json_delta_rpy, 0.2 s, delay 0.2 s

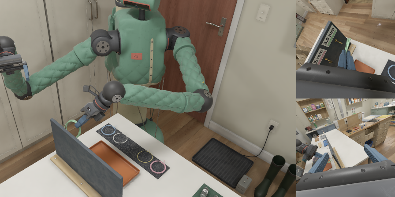R 584 -662 1183, 95 18 -24, 17 -98 -2, 110. L 712 -425 1027, -1 -69 -72, -67 54 -51, 2. Camera 1564 -424 1799, -76 25 -60, 26 96 8

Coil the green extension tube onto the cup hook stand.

{"right": {"position": {"x": 0.2, "y": 0.2, "z": 0.0}}, "left": {"position": {"x": 9.5, "y": -13.8, "z": -0.1}, "rotation": {"roll": 0.1, "pitch": 0.1, "yaw": 0.2}, "grip": 0.00}}
